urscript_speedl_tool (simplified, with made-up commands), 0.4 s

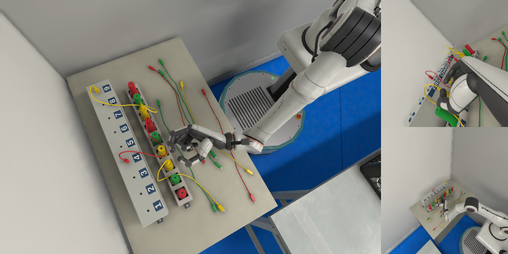R -4 751 134, -76 13 -63, -64 -1 77, 9, tips 25 45 155, 26 87 156, 9 63 98, -14 58 86, -32 56 78. Base. Camera 891, 7 95 31, 100 -7 0

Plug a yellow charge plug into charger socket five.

speedl(in_tool([-0.021, -0.092, -0.078, 0.42, -0.21, -0.53]), a=5)
rq_move(239)
set_thumb([-0.003, 0.001, 0.000])
set_index([0.000, 0.000, 0.000])
set_middle([0.000, -0.002, 0.011])
set_ring([0.000, -0.008, 0.010])
set_little([0.004, -0.002, 0.010])
set_base([0.000, 0.000, 0.000])
